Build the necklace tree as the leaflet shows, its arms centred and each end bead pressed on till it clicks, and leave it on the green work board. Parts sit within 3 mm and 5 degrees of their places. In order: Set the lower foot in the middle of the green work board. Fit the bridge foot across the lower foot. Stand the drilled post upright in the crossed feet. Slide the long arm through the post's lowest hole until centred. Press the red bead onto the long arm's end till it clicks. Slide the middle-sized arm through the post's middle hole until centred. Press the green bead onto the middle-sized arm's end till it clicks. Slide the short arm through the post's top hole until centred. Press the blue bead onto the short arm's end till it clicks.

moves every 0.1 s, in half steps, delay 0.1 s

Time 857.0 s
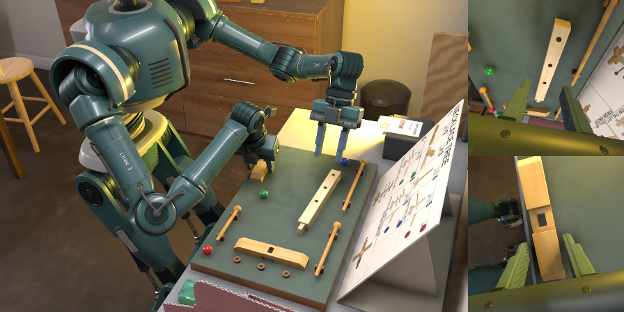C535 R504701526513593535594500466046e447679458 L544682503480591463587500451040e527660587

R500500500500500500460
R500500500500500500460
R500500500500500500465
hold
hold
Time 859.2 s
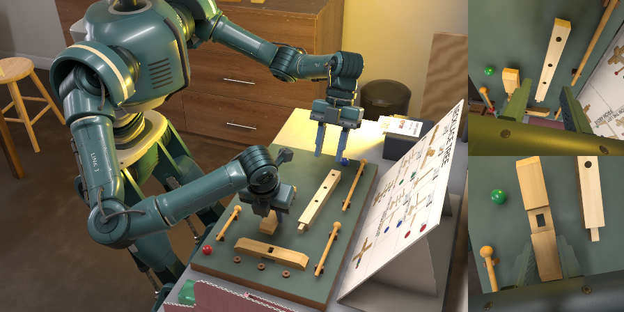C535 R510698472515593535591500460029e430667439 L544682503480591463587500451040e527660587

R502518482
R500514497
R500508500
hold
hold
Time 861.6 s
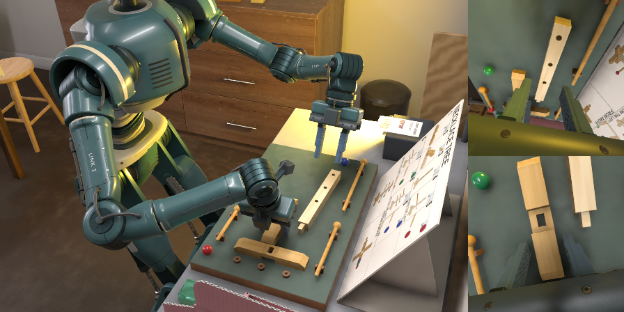C535 R510699469516593534591500459046e429667439 L543683501479591463587500451040e527660585

R492464486500506500491 L472532440
R490468487500514500500 L468536433
R490478490500522500500 L470536435
R487490493500530500500 L476526450
R486498494501536499500 L486516469
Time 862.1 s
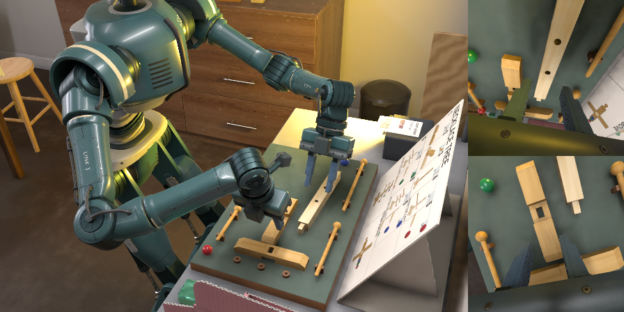C535 R508693465521593531583500444037e425664436 L535692484479591464587500451040e521660573

R486500494501536499500 L494506486
R487500496500536500500 L499502496
R487500496499536499500
R486498494499536499500
R485498493500536500500
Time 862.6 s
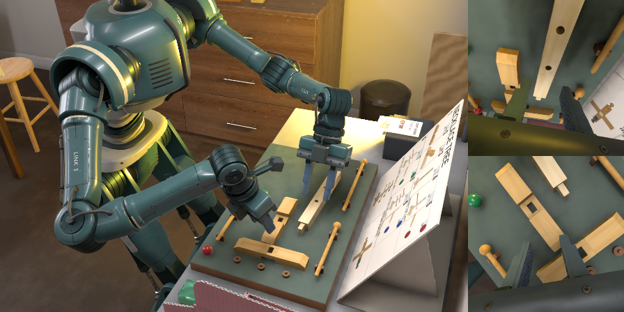C535 R503692464532592521556499417037e416664435 L535693482480591463587500451040e520660571

R486500494500536500500
R486500494499536499500e477504503
R486500494499536499500
R485500493500536500500
R485500493501536499500
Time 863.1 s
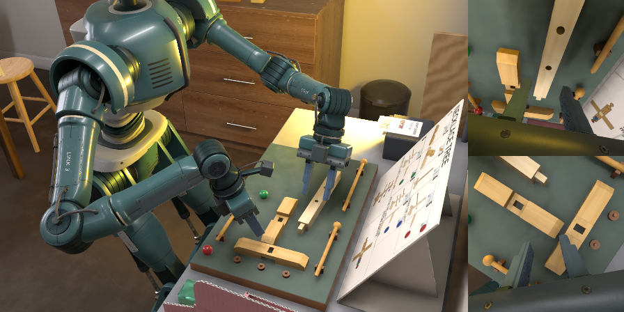C535 R500692462538592510527499404037e410664435 L535693483480591463587500451040e520660572

R486500494501536499500
R486498494500536500500
R483498494499536499500
R482500493499536499500
R482500493500536500500
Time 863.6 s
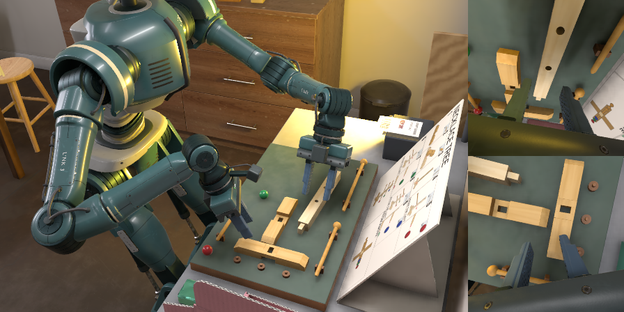C535 R495692460540591497493500400037e406664436 L535693483480591463587500451040e520660572

R483500494500536500500
R483500494500536500500
R486498494500532500500
R490498496500524500500
R493500499500516500500
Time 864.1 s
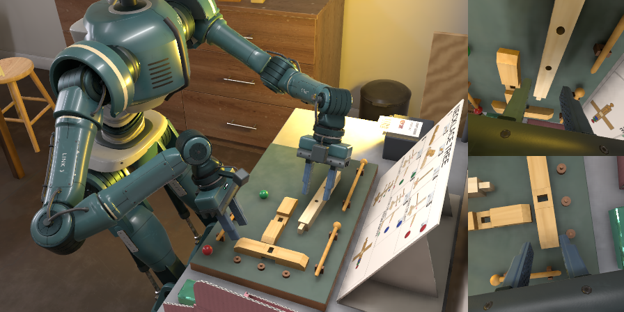C535 R491692459538591485463501407037e406666437 L535693483480591463587500451040e520660572

hold
hold
hold
R509512497 L496510496
R517522495500498500500 L490520490
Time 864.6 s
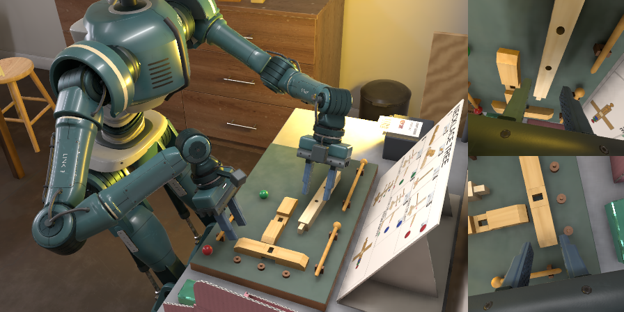C535 R491693459537592484460500409037e406667437 L534694482480591463587500451040e520660571

R517526492 L489528486500502500500
R516528493 L487530484
R513528496 L490528487
R509524497 L494524489
R506516497 L496520493
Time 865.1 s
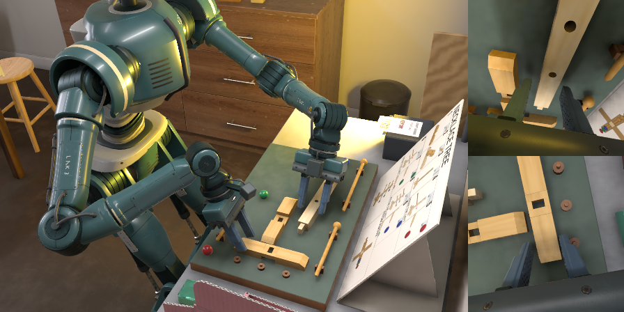C535 R495700457537592485460501408037e407670439 L532702478479591464587500450040e517662569

R504510496500500500463 L496518493
L497514494
L497508497
L499504499
hold
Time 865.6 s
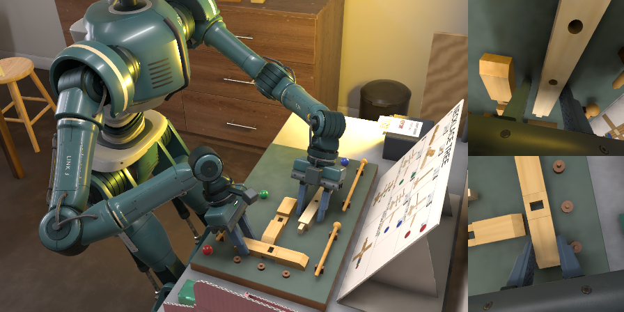C535 R496701457537592485460501408029e407670439 L531704478480591463587499450040e516662568

hold
L499502499500500500460
hold
hold
R500500500
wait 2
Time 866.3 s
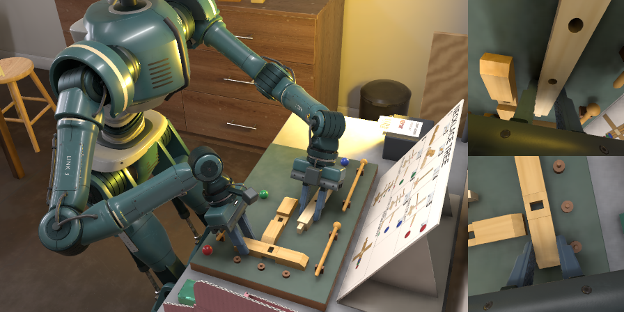C535 R496701457537592485460501408029e407670439 L531704477480591464587499450024e516662568

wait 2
L500496500
L500488500
L501476501497504497500
L500470506496508493500
L498472510494514486500
L497476511490520482500
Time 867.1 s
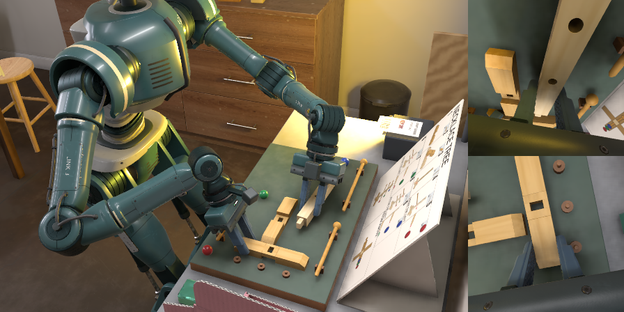C535 R496701457537592485460501408029e407670439 L531699478482591462584495446024e518662570

L498480513489524480500
L498482513490526479500
L497482514489526477500
L497484514489524477500
L496484513490524479500e505512526
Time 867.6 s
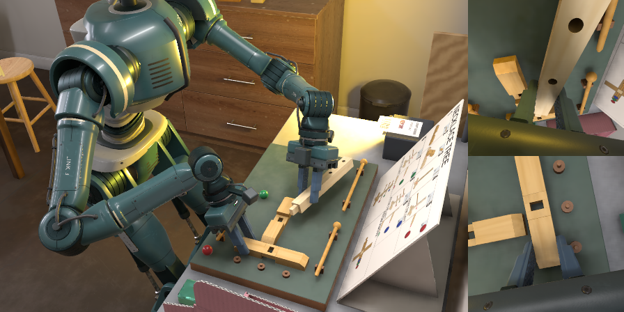C535 R496701457537592485460501408029e407670439 L530694482491589456566472430024e522664578

L497484511489524480500e505510526
R500494500 L497484511487524479500
R500486500 L496484513489526477500
R501474501 L496486513489526477500
R503466506 L497486514489524477500
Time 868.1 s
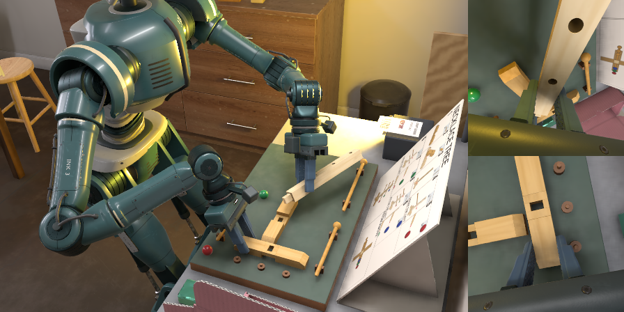C535 R496699457537592485460501408029e408669438 L529689485498585448540453421024e524665586

R507464521 L497486514487524479500
R510464538 L496486513487524479500
R516474562499502499500e558504505 L496488513490524479500
R522488579e571492501 L496488513490524479500
R522504582500502500500e571490504 L496488513487526479500
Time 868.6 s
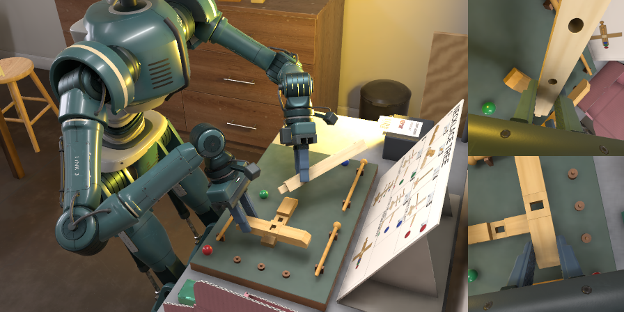C535 R499691470537591483460500409029e422670439 L528685489502579438506438422024e525666594

R518514572e559494509 L496488513487526479500
R512516552e542492506 L494490511489524477500
R507512533500500500500e525488500 L494490511489524477500
R504506516e513492499 L493490513487524479500
R501502504 L494490514487524479500
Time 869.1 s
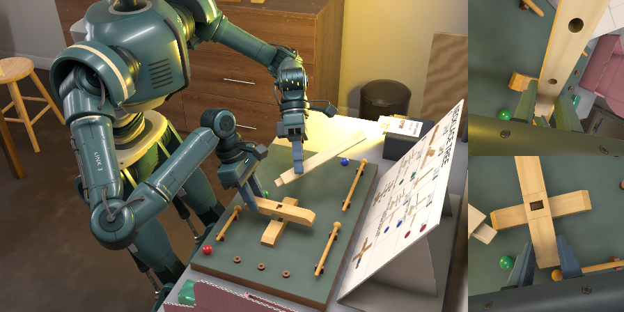C535 R502694483537591483459500409029e432667440 L527682492502572430477432430024e526666603

L496492513489524477500
L494492511490524479500
L493494513487526479500
L494494514487526479500
L494492514489524477500
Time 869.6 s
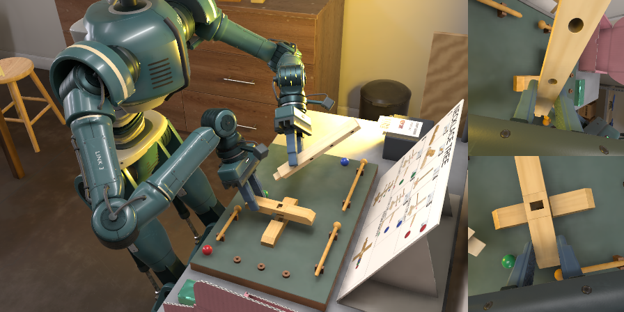C535 R502694483537591484459500409029e432667440 L525680496498563423448433447024e526666612

L493494513489524477500
L493496513487524479500
L493496513487524479500
L491496514489526477500
L491498514489526477500
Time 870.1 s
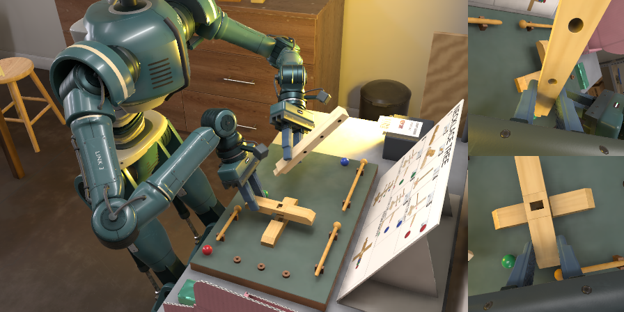C535 R502694483537591484459500409029e432667440 L523679499492555417424443469024e526665619

L491498514487526479500
L493498515487524479500
L494498514489524477500
L493500513489524477500
L491500514487526479500
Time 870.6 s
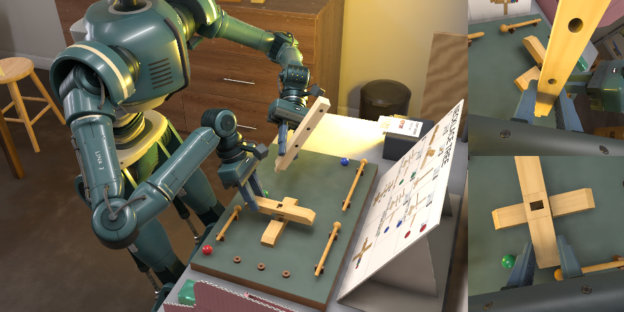C535 R502694483537591483459500409029e432667440 L521678503483549414409459495024e525663625

L491502517487526479500
L493502515489524477500
L493502515489524477500
L491504514489526477500
L491506514489526477500
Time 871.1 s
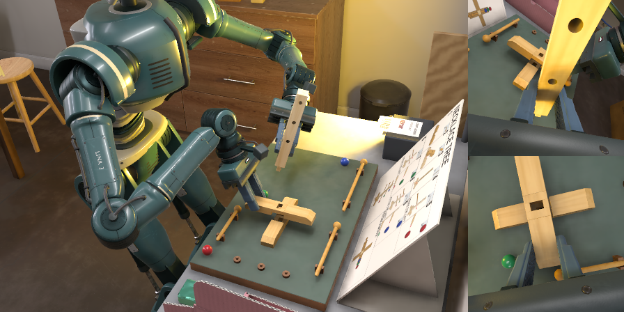C535 R502694483537591484459500409029e432667440 L518679508472544415404480521024e524664629

L493504515489524480500
L493504515489522480500
L494504511493516484500
L497504506496510490500
hold
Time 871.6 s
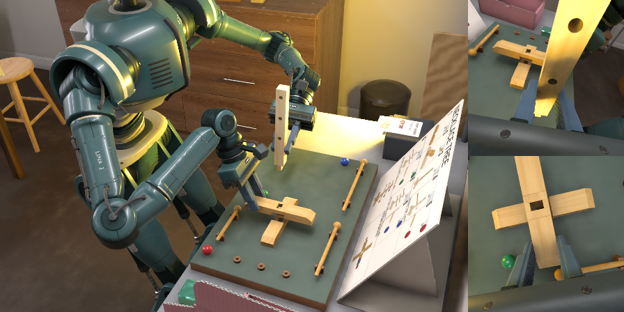C535 R502694483537591483459500409029e432667440 L517680511463543417408499540024e522666630

L500500500499502499500
hold
hold
hold
R501502499501500499500
R501506499506500497500
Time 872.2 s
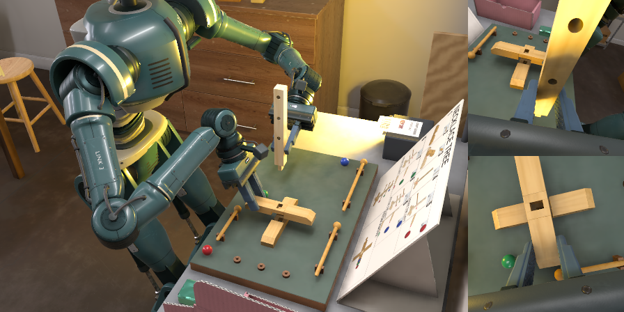C535 R502694483537591484459500409029e432667440 L517681511463542418409500541024e522666630

R503508497509500497500
R503506497509500497500
R503506500506500497500
R500506500504500499500
R500506500
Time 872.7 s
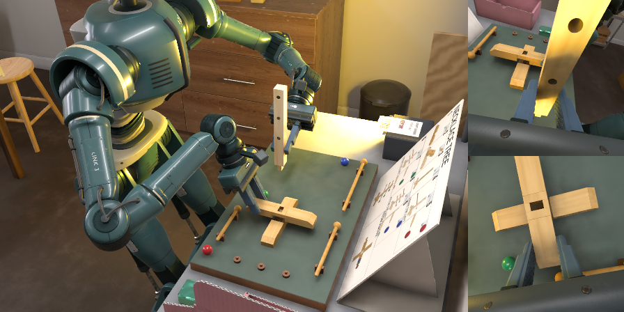C535 R503696482539591489459507409029e428668439 L517681511463542418409500541024e522666630

R501504499
R500502497
hold
R497502497
R497502497499500501500
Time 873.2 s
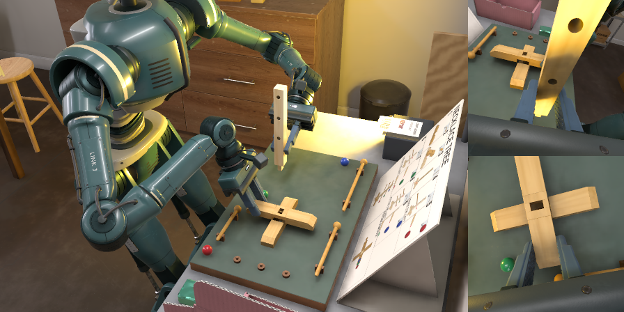C535 R503696482539591490459508409029e427668439 L517681511463542418409500541024e522666630

R499504499494500503500
R501502501491500503500
R501502501493500507500
R501502499496500507500
R500502500500500508500
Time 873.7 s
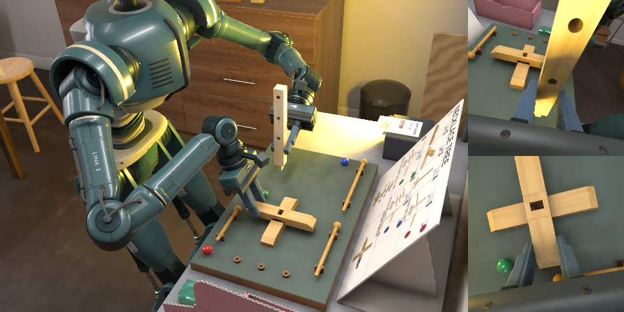C535 R503697482535592485459501409029e431668440 L517681511463542418409500541024e522666630

R501500501503500509500
R500502500503500506500
R500504500
R499502501
hold
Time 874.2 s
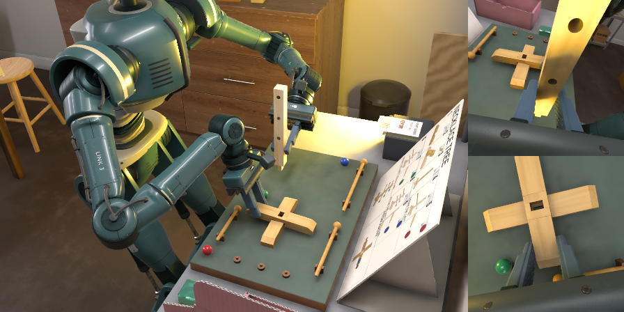C535 R503698482531594487459500409029e432668440 L517681511463542418409500541024e522666630

R499500501
R496502501
R497504500499500496500
R499506501496500493500
R500506500496500493500
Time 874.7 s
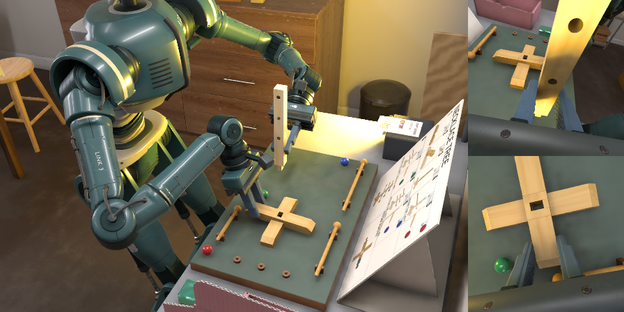C535 R502699482533593486459501409029e431669440 L517681511463542418409500541024e522666630

R500508500497500494500
R500508500499500496500
R500508500
R500508500
R500506500
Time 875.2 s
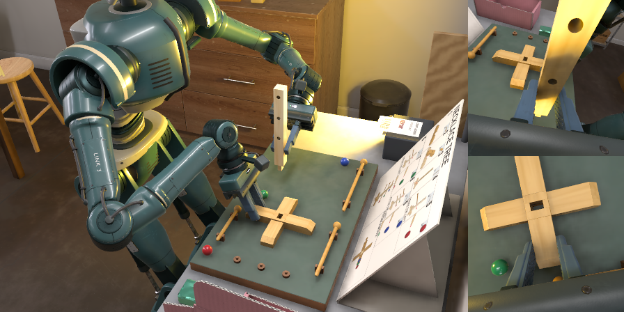C535 R502701482536592484459500409029e429669440 L517681511463542418409500541024e522666630

hold
R500502500
hold
hold
R500502500500500500517
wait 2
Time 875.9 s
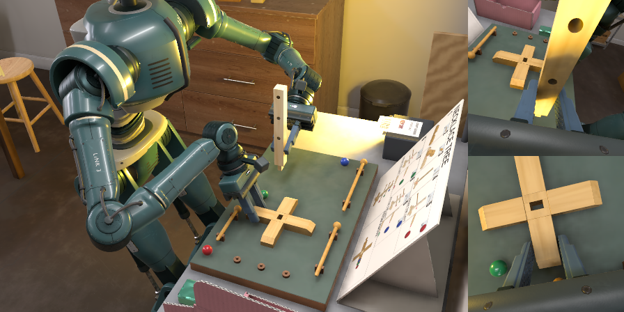C535 R502701482537592484459501409043e429669440 L517681511463542418409500541024e522666630

hold
hold
hold
R497492503 L494496491
R494482503 L489490477e511492483
R489470500 L481486457
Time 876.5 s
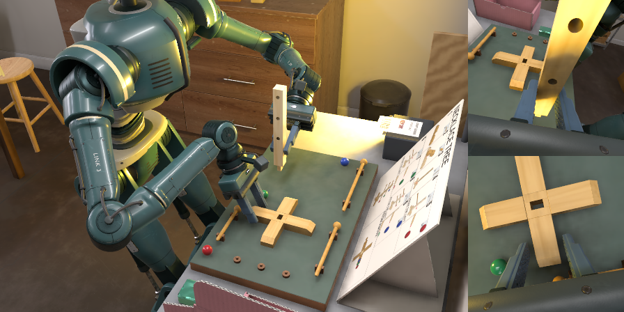C535 R502700483537592484459501409046e429669440 L515680509462542418409500542024e523665628

R483464494500500500491 L474486442
R479466473500496500500 L468498433
R474472447500490503500 L468510433
R465482430501480504500 L476512450
R456488423503472503500 L488510470
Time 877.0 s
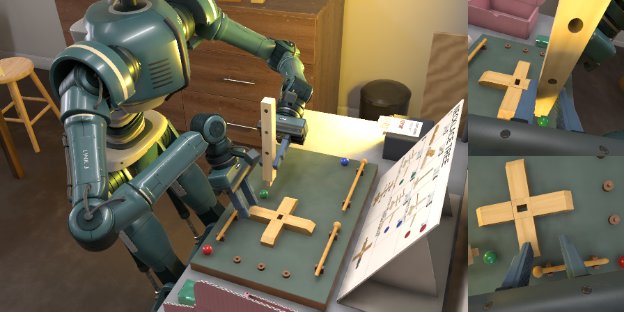C535 R495692472536592487467500406037e418660433 L508680492462543418409500542024e526667612

R440492427501468501500 L493506487
R429494436500468503500
R423494450500470503500
R424496462500472503500 L501500501
R441498477500480503500
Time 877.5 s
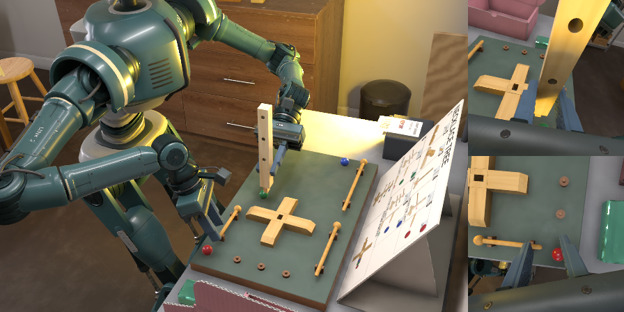C535 R476691456536593498496500400037e386630430 L507681491463542418409501542024e525667611

R459500487501488501500
R479502493500494500500
hold
hold
hold
L503500489500500497500
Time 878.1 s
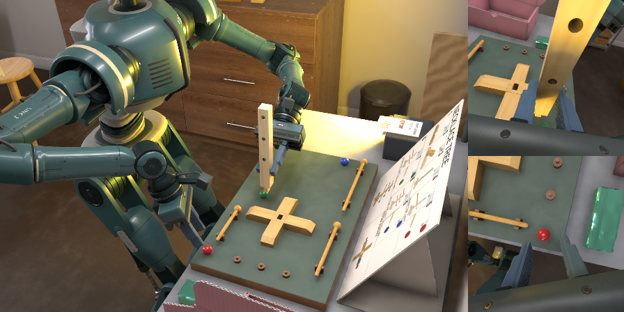C535 R470691455536593501502500400037e381620432 L507681491463542418409501542024e525667611

L506502475500500494500
L509506458502502490500
L513508445503502486500
L515510441503500486500
L513510442500500486500
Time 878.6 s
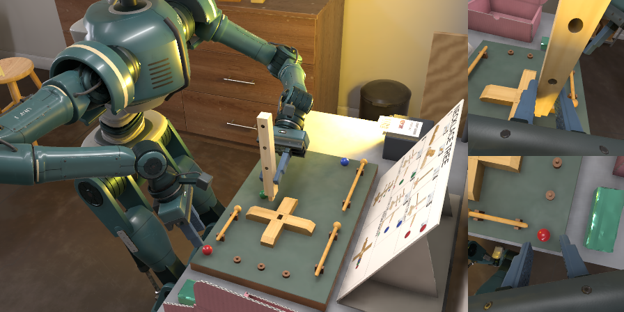C535 R470691455536593500501500400037e381620432 L509682480465547419410508543024e526665598

L510510459500500489500
L507510476501500493500
L504512490
L500512497
L500510500
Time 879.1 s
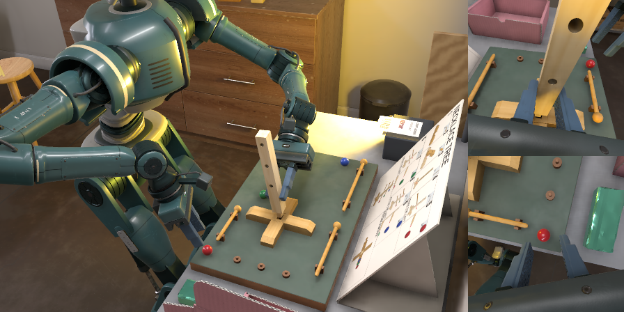C535 R470691455536593500501500400037e381620432 L512685472468550419411514543024e525665592

L500506500
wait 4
L500502500
hold
L497502500
L496502499
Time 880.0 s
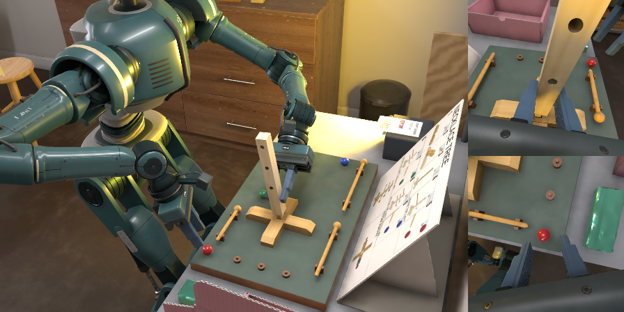C535 R470691455536593500501500400037e381620432 L511686472469550419411514543024e525665592

L496502499
hold
L499500499499500504500
L501500499498500510500
L506500500498500513500
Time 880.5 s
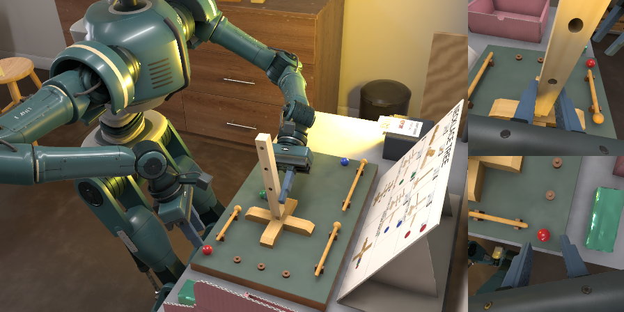C535 R470691455536593500501500400037e381620432 L511687472467549419410511543024e525666591

L508500500497500514500
L508500500497500514500
L507500501498500513500
L507504501500500511500
L504506501
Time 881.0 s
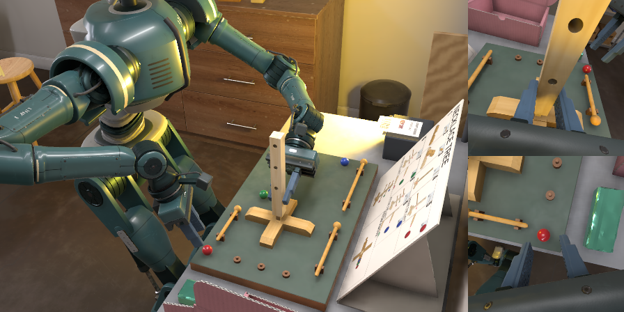C535 R470691455536593500501500400037e381620432 L513687472461543418410499543024e523669591

L503508500
L500508500
L500510500
L500510500
L501510499
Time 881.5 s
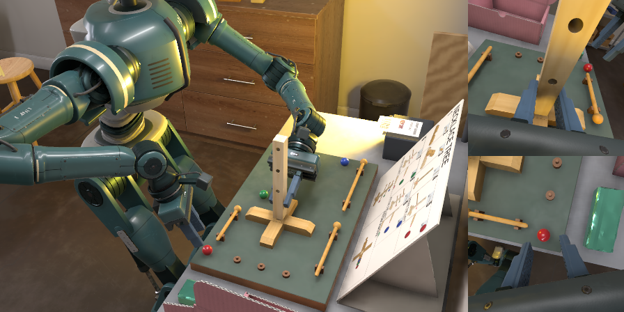C535 R470691455536593500501500400037e381620432 L513689472461543418410499543024e522670591

L500508500
L501506501
hold
hold
L500504500501500499519
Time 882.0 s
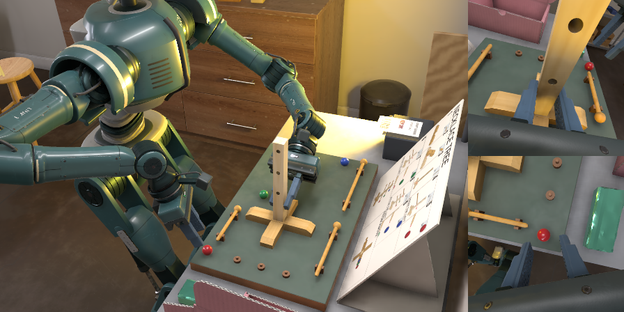C535 R470691455536593500501500400037e381620432 L513690472461542418410500543024e522671591

hold
hold
hold
hold
hold
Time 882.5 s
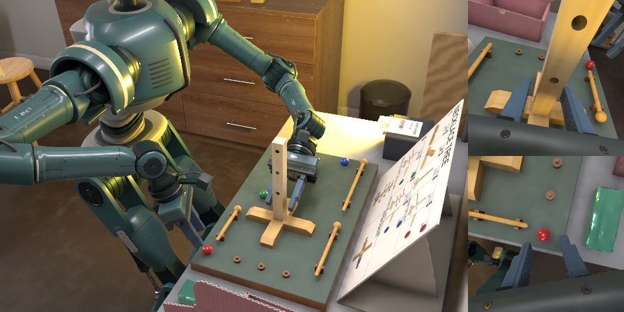C535 R470691455536593500501500400037e381620432 L513691472461543419410500543043e522670591

hold
hold
hold
hold
hold
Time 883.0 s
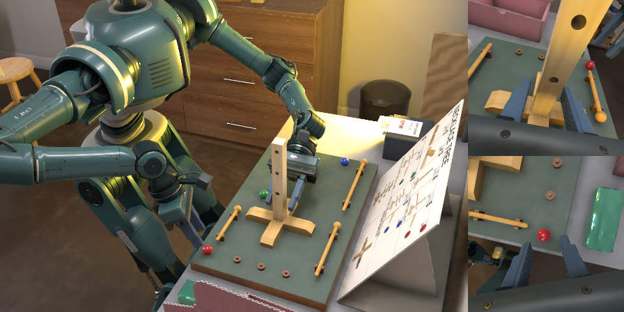C535 R470691455536593500501500400037e381620432 L513691472461543419410500543043e522670591

hold
R504514504 L504496507
R510526507 L508492517
R511532506 L517488528
R510534504 L525484540503498500488
R511530503 L539490551510492496500
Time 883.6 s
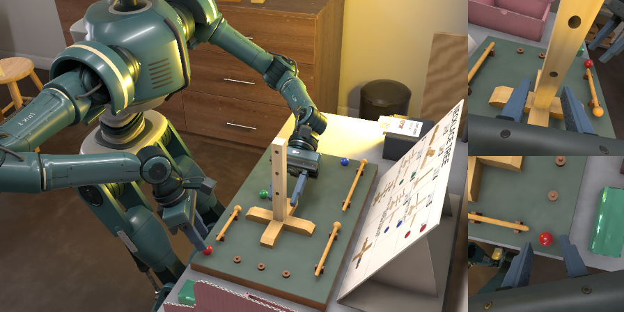C535 R472696456536593501501500400037e384627430 L516689477461543418410500543043e524669597

R510526502 L553498560516488493500
R506520500 L566506564521484490500
R504512501501498501463 L574510570524482488500
R503504500 L576510571524482488500
R501500499 L577512570526480489500
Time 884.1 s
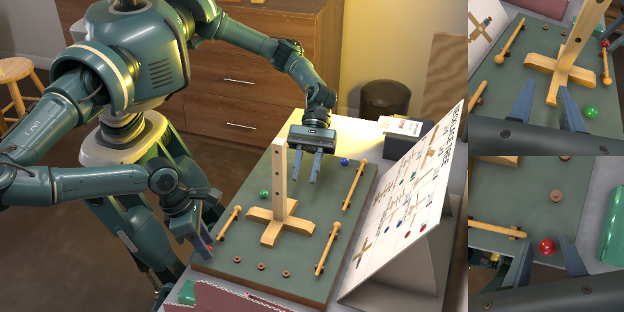C535 R474702456535593501502501400027e386632430 L533689495477560423404502529031e530660612

L578512571526480489500
L576510571524480488500
L576510571526480486500
L574510570526482489500
L574510570526482489500
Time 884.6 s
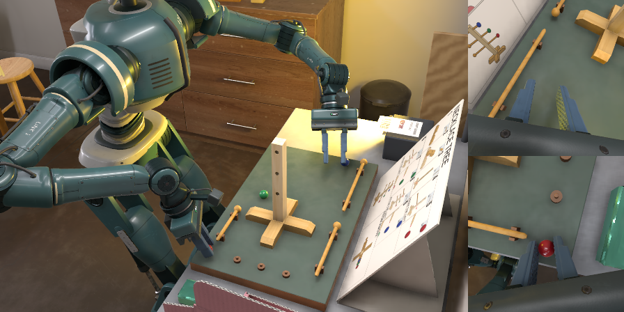C535 R474702456536593501502501400022e386632430 L555692515499578438401508511031e532651622

L569508564523482489500
L553506549517486492500
L534504531511492494500
L515502516506496497500
L504500504
